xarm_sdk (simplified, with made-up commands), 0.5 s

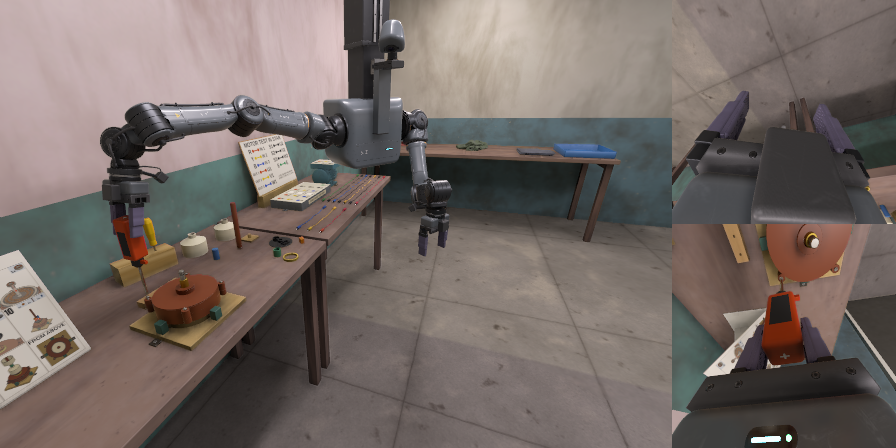R 264 -918 1083, 14 -19 -97, 79 62 -1, 46. L 461 -44 867, 0 0 -100, 7 -100 0, 94. Base. Camera 1132 -845 1374, -79 48 -38, 53 85 -3
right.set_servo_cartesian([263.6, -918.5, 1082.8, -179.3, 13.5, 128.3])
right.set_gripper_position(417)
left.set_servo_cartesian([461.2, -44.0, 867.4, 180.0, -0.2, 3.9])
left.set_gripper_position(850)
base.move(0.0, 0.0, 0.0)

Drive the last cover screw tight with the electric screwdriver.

right.set_servo_cartesian([263.6, -919.7, 1074.5, -179.4, 13.5, 128.3])
right.set_gripper_position(327)
left.set_servo_cartesian([461.5, -44.2, 867.1, 179.9, -0.2, 3.9])
base.move(0.0, -0.1, 0.0)
